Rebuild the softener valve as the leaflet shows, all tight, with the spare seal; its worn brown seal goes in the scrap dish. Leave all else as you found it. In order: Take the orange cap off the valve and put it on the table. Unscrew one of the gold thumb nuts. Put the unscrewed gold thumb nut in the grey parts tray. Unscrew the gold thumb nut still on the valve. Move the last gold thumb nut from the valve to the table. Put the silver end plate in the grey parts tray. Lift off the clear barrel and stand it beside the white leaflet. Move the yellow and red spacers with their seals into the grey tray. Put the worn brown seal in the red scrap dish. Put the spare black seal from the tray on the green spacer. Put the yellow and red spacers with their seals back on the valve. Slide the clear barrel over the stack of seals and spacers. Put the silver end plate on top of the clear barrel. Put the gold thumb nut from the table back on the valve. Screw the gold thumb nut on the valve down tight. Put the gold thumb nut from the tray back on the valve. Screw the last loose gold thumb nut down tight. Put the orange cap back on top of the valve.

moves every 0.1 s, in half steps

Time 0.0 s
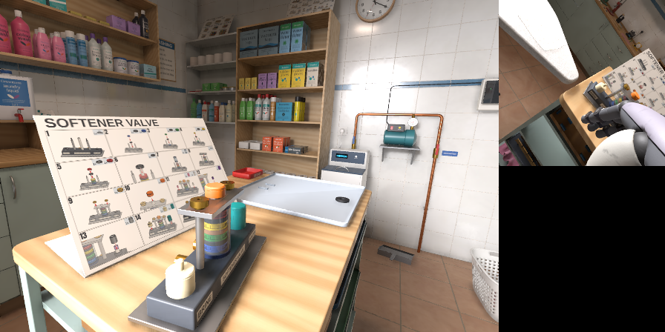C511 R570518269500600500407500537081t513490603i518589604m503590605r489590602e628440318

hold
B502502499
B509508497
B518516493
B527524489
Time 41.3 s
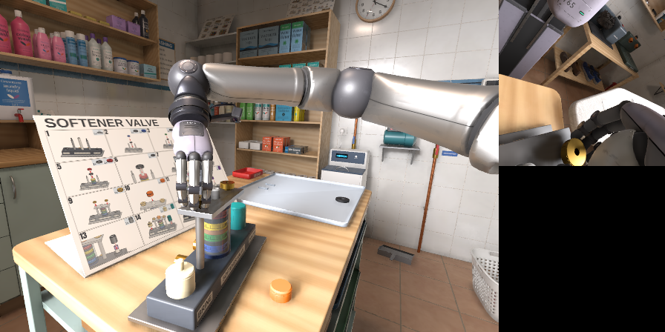C511 R483530335499600500524500403030t513518605i518560606m503560606r490554602e548489363

R500498496m500506499r500511500
Ri500502499m500502499r500508500
hold
R500500498500512500500
R502500498500550500500e542502520
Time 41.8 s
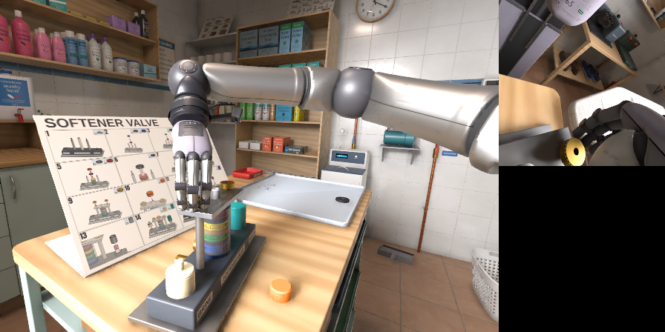C511 R483531334499600500521500402035t513515605i518563605m503564605r490563602e548489363

R502498498500590500500
R502498498500620500500
R502496496500630500500
R499498494498632500500e596474518
R499498494498630500500
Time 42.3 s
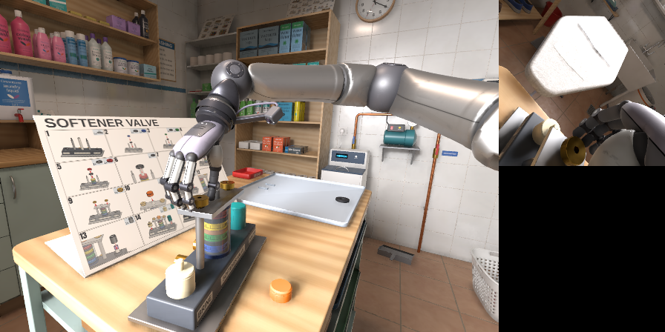C511 R483531334501600501441501419035t513515605i518563605m503564605r490563602e565485368

R499498494498624502500
R500496496498618502500e549444484
R500496496498610502500
R500496496498606502500e511432467
R500498496498604500500
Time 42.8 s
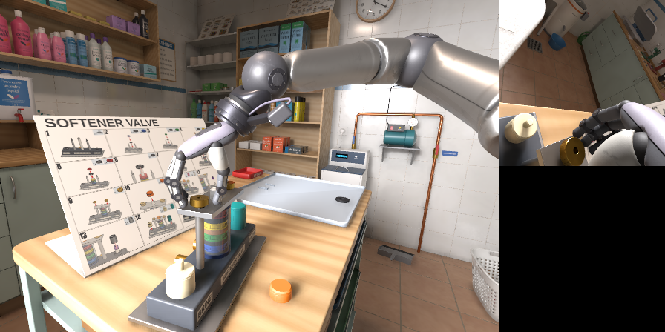C511 R483531334500600500401500488035t513515605i518563605m503564605r490563602e574474365

R498498496500608500500
R498498498500616500500e455426440
R498498498500624502500
R498498500500630502500
R498498500502632502500e412450415
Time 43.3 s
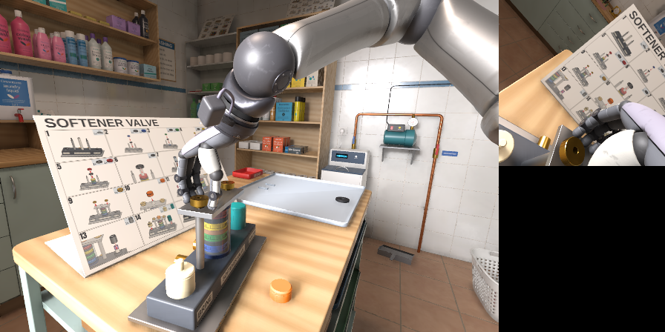C511 R483531334501600499425501566035t513515605i518563605m503564605r490563602e565459353

R498498500502634502500
R498498498502634502500e405482420
R498498496502634500500
R500498496500634500500t500506500i500496500m500495500r500495500e412510435
R500500496500632500500
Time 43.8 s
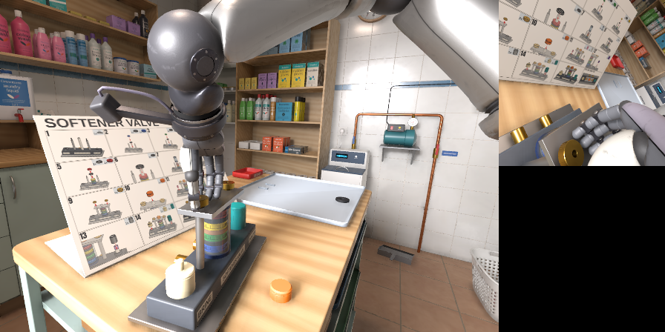C511 R483530334500600500502500600034t513516605i518562605m503563605r490563602e546455336

R502500498500620500500t500506500i500496500m500495500r500495500e432526462
R500500498502582500500t500505500i500496500m500495500r500495500
Rt500499500i500496500m500495500r500495500
Rt501499500i500496500m500495500r500495500
R502498500500502500500i500496500m500495500r500495500
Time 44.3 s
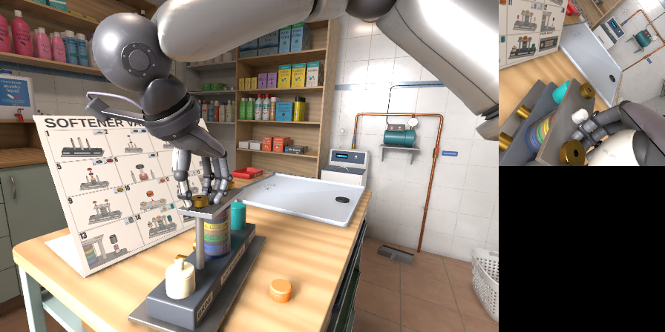C511 R483531334500600500554500584023t512519605i518556605m503555606r490554602e537458331

Ri500496500m500499500r500495500
Ri500498501r500495500
Rt500507499i500499500m501498499r500498500
Rt501513497i500496498m501496498
Rt501514496i499494497
Rt501514497i499493498m500494499r500499500
Rm500494498
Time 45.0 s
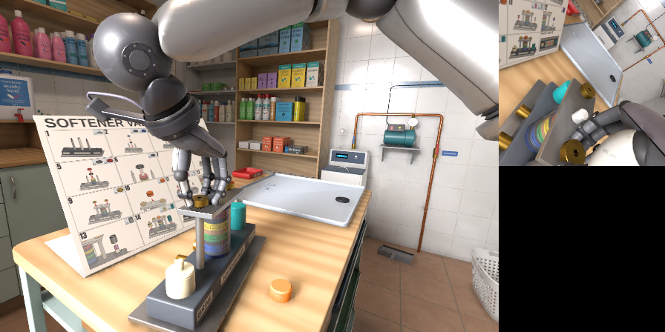C511 R483531334500600500554500584019t513522604i517554605m503554606r490548602e537458331

Rt500510498i500494499
Rm500495498
hold
R502498498500488500500
R502498498500448500500e527488516
R502498498500406500500
R502498498500376500500e572478546
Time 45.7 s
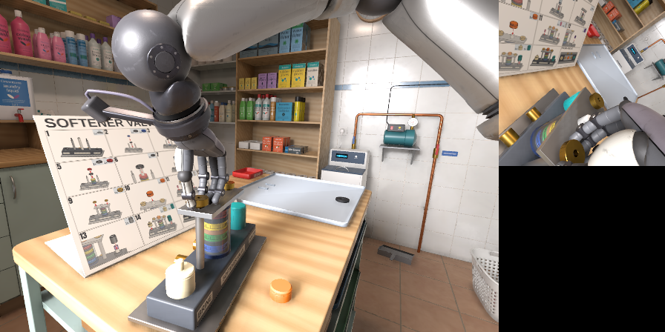C511 R483530334500600500525500597020t514521605i518554605m503553605r490548602e541456333

R502498498500364500500t499512497i500493498
R502498498500362500500t499514496e591496572
R502498498500362500500t499515496i499492497m501495498
R502498498500362500500
R502498498500360500500t498515496e598548592
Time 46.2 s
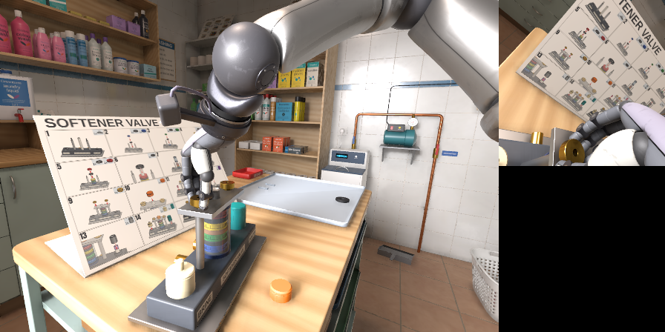C511 R483530334501600500433501575019t514522605i517554605m503553605r490548602e559455347

R502498498500360500500
R502498498500362502500t498514496m500494498
R502498498500368502500e561582573
R502498498498374502500e540594567
R502498500498378502500
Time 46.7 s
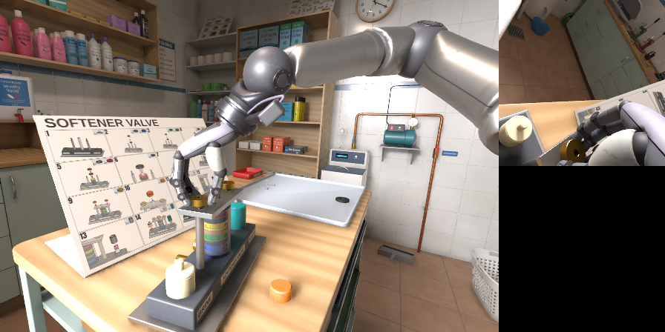C511 R483530334501600501401501489019t513523604i517555605m503554606r490548602e573470363

R502498502498380502500
R502498502498376500500
R500498500498370500500e445566519
R500498500498364500500
R500498500498362500500
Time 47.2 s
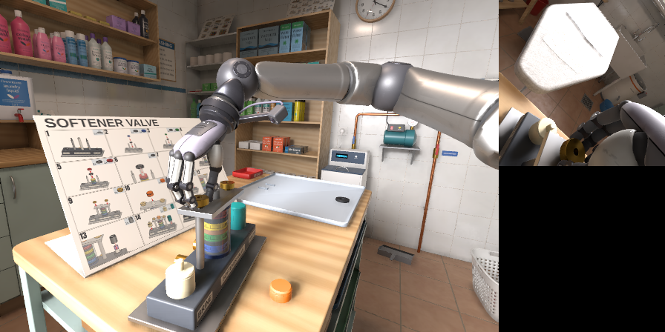C511 R483530334500600501447501415019t513523604i517556605m503554606r490548602e567485369

R502498500498360500500i500489497
R502498498498360498500t499512497
R500498498496388498500t499506499i500495499m500497499e409518466
R500498498498430498500t501500500i500501500m500499500
Rt500499500i500502500m500502500r500502500
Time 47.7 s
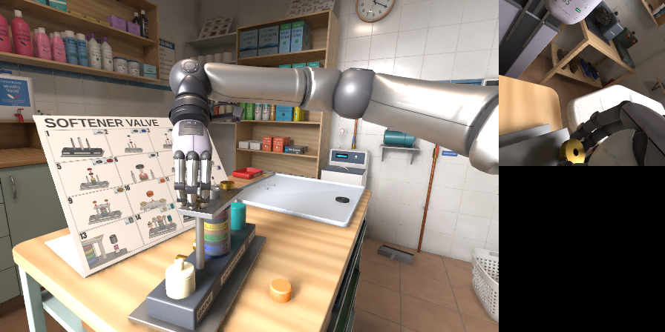C511 R483530334500600500523500403021t513522605i518557605m503555606r490548602e549489364

Rt500498500i500503500m500503500r500504500
Rt499497500i500504500m500504500r500505500
Rt499494500i500507500m500509500r500512500
Ri500504500m501507499r500512500
Rt500497500m501504499
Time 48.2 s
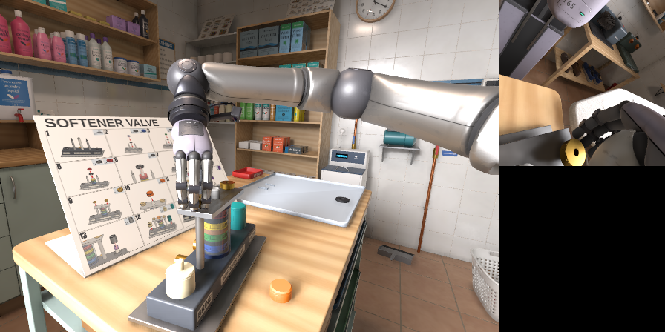C511 R483530334500600500525500403035t512516605i518563605m503563606r490561602e547489363

hold
hold
R502498498500526500500
R500498498500568500500
R502498498500606500500
R502498498500626500500e601486533
